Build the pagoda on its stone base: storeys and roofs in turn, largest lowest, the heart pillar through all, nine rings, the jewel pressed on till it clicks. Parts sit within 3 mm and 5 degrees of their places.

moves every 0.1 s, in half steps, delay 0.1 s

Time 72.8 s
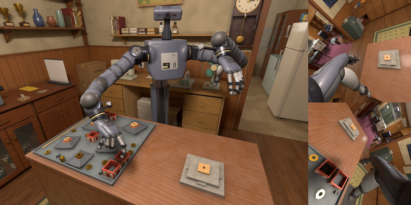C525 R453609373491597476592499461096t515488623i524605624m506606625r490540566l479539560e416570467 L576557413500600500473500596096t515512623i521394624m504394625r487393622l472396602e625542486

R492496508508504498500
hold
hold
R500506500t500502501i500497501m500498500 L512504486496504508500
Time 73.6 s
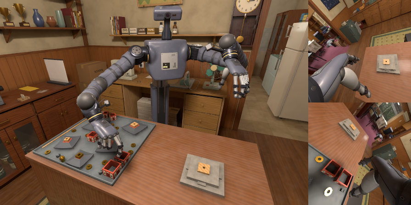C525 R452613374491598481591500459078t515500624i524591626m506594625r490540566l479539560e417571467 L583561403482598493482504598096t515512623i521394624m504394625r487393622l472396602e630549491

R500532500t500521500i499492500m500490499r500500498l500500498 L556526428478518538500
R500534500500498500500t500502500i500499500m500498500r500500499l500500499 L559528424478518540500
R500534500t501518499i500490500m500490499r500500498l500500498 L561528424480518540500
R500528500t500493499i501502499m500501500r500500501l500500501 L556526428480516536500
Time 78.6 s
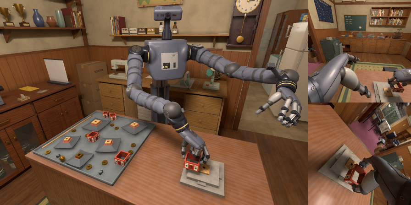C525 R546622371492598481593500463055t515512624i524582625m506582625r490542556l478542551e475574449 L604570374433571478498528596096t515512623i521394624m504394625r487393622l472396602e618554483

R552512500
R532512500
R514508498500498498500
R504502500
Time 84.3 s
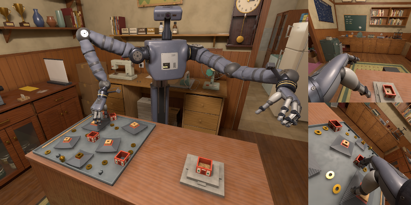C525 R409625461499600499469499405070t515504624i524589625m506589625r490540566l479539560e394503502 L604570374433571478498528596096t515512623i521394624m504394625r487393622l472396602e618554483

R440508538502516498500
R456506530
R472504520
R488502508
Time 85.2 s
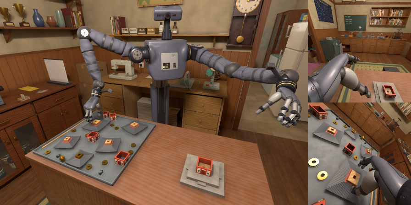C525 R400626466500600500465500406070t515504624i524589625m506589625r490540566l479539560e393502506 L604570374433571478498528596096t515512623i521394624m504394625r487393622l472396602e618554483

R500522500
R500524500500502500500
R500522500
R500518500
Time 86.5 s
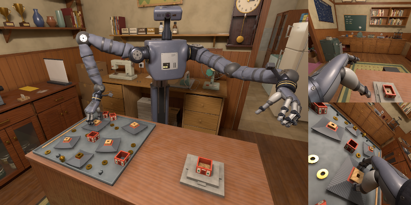C525 R400633466500600500464500407043t515517624i524575626m506575625r490540566l479539560e391509504 L604570374433571478498528596096t515512623i521394624m504394625r487393622l472396602e618554483

Rt500497500i500495500m500498500
Rt500505499i499497499m500498499l500500499
Rt501513497i499493498m500494498r500500497l501500497
Rt502522495i499491498m500492497
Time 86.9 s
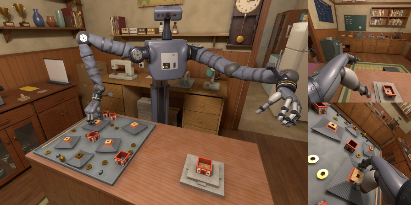C525 R400633466500600500464500407039t515518624i524572625m506572625r490540565l479539559e391509504 L604570374433571478498528596096t515512623i521394624m504394625r487393622l472396602e618554483

R502498500r500500497l501501497
R504484498t502521496i499489498m500490497r500500497l501501497
R506468494t501520496i499488497
R526460484r500500497l500500498
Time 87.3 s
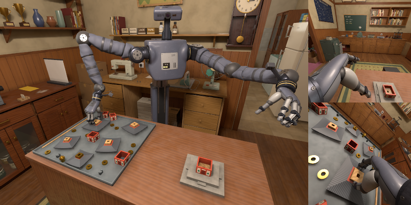C525 R401631466500600500464500407038t515519624i524572626m507572625r490540562l479540555e392506505 L604570374433571478498528596096t515512623i521394624m504394625r487393622l472396602e618554483

R550460470r500500497l500500498e516472484
R570464454
R586470443i498489498r500501498l500501498
R596474439
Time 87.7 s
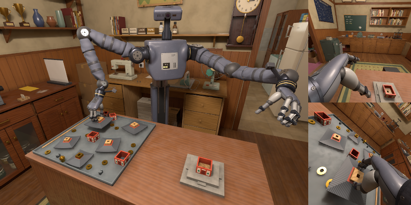C525 R416622456500600500464500407038t515519624i524571625m507572625r490540558l479540553e395503500 L604570374433571478498528596096t515512623i521394624m504394625r487393622l472396602e618555483

R600480437
R600482435t502521495m499490497r499501499l500501499
R600484435
R590486443
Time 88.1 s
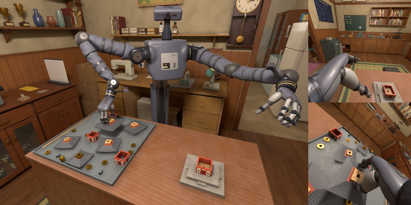C525 R435618444500600501464500407038t515519624i524571626m506572625r490541557l478541552e391520495 L604570374433571478498528596096t515512623i521394624m504394625r487393622l472396602e618555483

R574488451r500501499
R566490454498500500500e510692508
R574490451e542690484
R586492447e574666455
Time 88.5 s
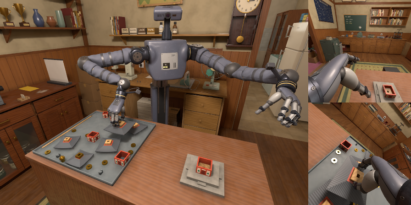C525 R454616432500600500463500407038t515519624i524571626m506572625r490542556l478542551e393560495 L604570374433571478498528596096t515512623i521394624m504394625r487393622l472396602e618554483

R596492441e592634435
R602492437e607602421
R604492435e611572419
R604492435e613548423
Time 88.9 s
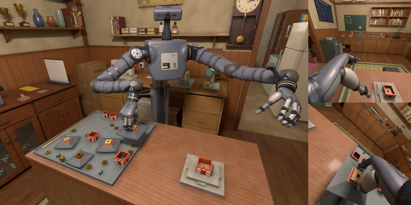C525 R474614420500600501464500407038t515519624i524571626m506572625r490542556l478542551e416584478 L604571374433571478498528596096t515512623i521394624m504394625r487393622l472396602e618555483

R604492435e610530429
R602494437e608516435
R602494437e606504441
R602496435e606496447
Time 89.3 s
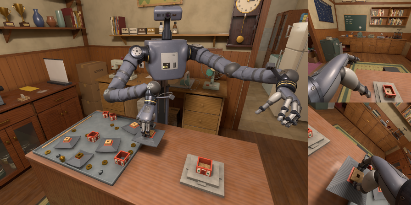C525 R500613403499600501464500407038t515519624i524571626m506572625r490542556l478542551e441588463 L604570374433571478498528596096t515512623i521394624m504394625r487393622l472396602e618554483

R602496435e606486453
R600498435
R600498435
R600500435498502498500
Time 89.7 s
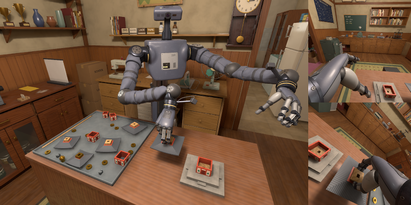C525 R520612391499600501464500407038t515519624i524571626m506572625r490542556l478542551e466583454 L604570374433571478498528596096t515512623i521394624m504394625r487393622l472396602e618554483

R598502437
R594504439
R582506447
R568510456e590432497
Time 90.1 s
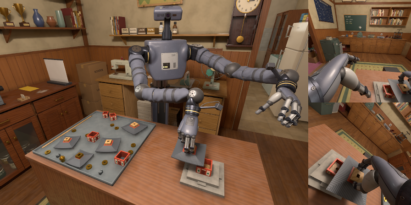C525 R544613376499600501463500407038t515519624i524571626m506572625r490542556l478542551e491571451 L604571374433571478498528596096t515512623i521394624m504394625r487393622l472396602e618554483

R546512468e568438498
R526514480e550458502
R512516488e530478504
hold
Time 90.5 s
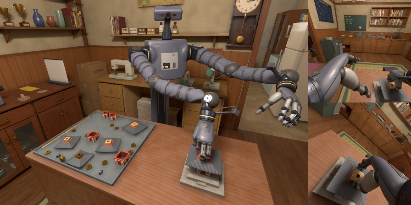C525 R552616371499600500463500407038t515519624i524571626m506572625r490542556l478542551e504561452 L604571374433571478498528596096t515512623i521394624m504394625r487393622l472396602e618555483

hold
hold
hold
hold
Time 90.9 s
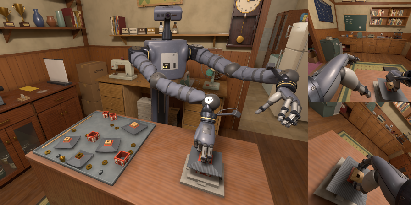C525 R552616371500600500463500407038t515519624i524571626m506572625r490542556l478542551e504561452 L604570374433571478498528596096t515512623i521394624m504394625r487393622l472396602e618555483

hold
R500502500498500498500
R500506500
R498508500498500498500e494500496
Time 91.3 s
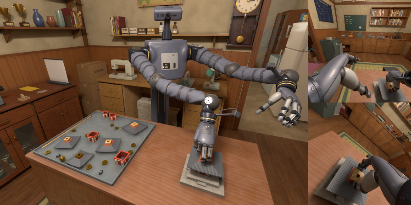C525 R552617371501600499463499407038t515519624i524571626m506572625r490542556l478542551e503562452 L604570374433571478498528596096t515512623i521394624m504394625r487393622l472396602e618555483

R500508500e496494496
R500508500e500494496
R500508502
R500508500
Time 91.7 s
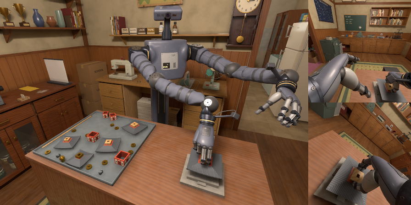C525 R552619371501600498463499407038t515519624i524571626m506572625r490542556l478542551e502561451 L604571374433571478498528596096t515512623i521394624m504394625r487393622l472396602e618555483

R500506500
Rt503520496r500501499
hold
hold
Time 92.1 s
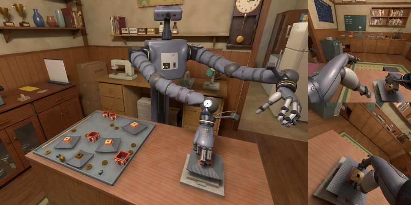C525 R552620370501600498463499407038t515519624i524571626m506572625r490543556l478542551e503561451 L604570374433571478498528596096t515512623i521394624m504394625r487393622l472396602e618554483

R500500502t502515497i499492498m500493498
R500498502t500504500i500498500m500498500
Rt499499500i500501500m500501500
R498494500t500498500i500502500m500502500
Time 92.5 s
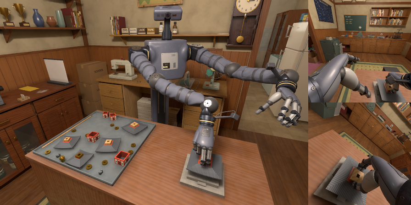C525 R552619371501600499463499407040t515517625i524572626m506572625r490543556l478542551e502561451 L604570374433571478498528596096t515512623i521394624m504394625r487393622l472396602e618554483

R492482502t500497500i500503500m500504500e480494486
R480470504t500496500i500505500m500505500r500499501
R450474508t500489500i500513500m500512500r500499502l501498503
R422482515i500513500m500512500r500498506l501498506
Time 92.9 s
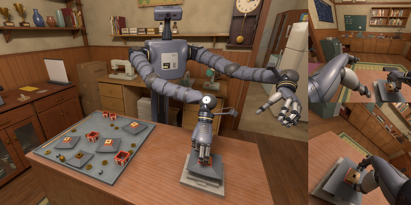C525 R547615372501600498463499407052t515512625i524579626m506579625r490542557l478541552e492562447 L605570374433571478498528596096t515512623i521394624m504394625r487393622l472396602e618554483

R398488521502502500500
R382490523t500498500r500499502l500499502
R374494525r500499503l500500502e364514503
R372500527r500499503e368508513
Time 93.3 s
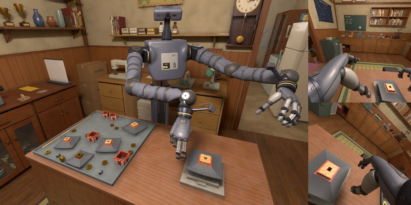C525 R518612377501600498462499407067t515506625i524588626m506588625r490540563l479539557e463567446 L604570374433571478498528596096t515512623i521394624m504394625r487393622l472396602e618554483

R372506529502502502500r500499503e376508525
R372510527r500500502l500500502e384504533
R372512525e388498541
R374516525502502500500r500501501e394492547
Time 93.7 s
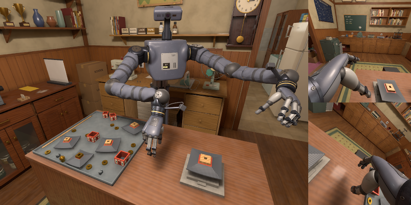C525 R493614382501600499461499408067t515506625i524588626m506588625r490540565l478539559e436568453 L604570374433571478498528596096t515512623i521394624m504394625r487393622l472396602e618554483

R378522527
R384526525
R400530521502500502500
R420532515
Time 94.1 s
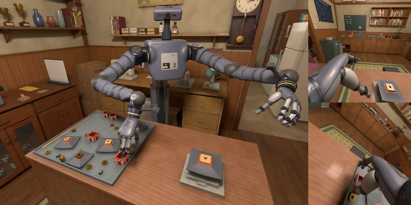C525 R465621388500600500461500408067t515506625i524588626m506588625r490540566l478539559e416566464 L604570374433571478498528596096t515512623i521394624m504394625r487393622l472396602e618554483

R446532510
R468530508
R486518504
hold
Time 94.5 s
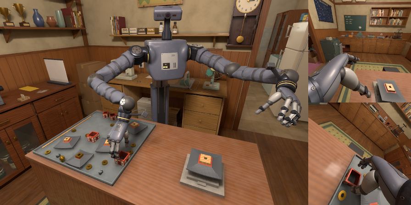C525 R459626389500600500461500408067t515506625i524588626m506588625r490540566l478539559e412566469 L604570374433571478498528596096t515512623i521394624m504394625r487393622l472396602e618555483

hold
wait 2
R500510500
R500522500
R502530500
